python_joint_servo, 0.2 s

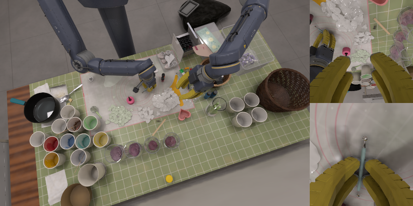R joints 39 -8 -73 85 82 -129 -6, 411 182 3, 0 0 -100, -76 -65 0, 6. L joints 70 66 -72 105 127 -85 -22, 550 341 258, 8 -47 -88, 99 16 0, 31. Camera 795 225 931, -29 -1 -96, 5 100 -3
right.servo_j([0.679, -0.133, -1.267, 1.485, 1.428, -2.245, -0.112])
right.gripper.move(0.006)
left.servo_j([1.226, 1.159, -1.262, 1.825, 2.220, -1.478, -0.389])
left.gripper.move(0.031)

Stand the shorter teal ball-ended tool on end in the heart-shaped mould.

right.servo_j([0.660, -0.094, -1.264, 1.546, 1.446, -2.280, -0.082])
right.gripper.move(0.007)
left.gripper.move(0.030)
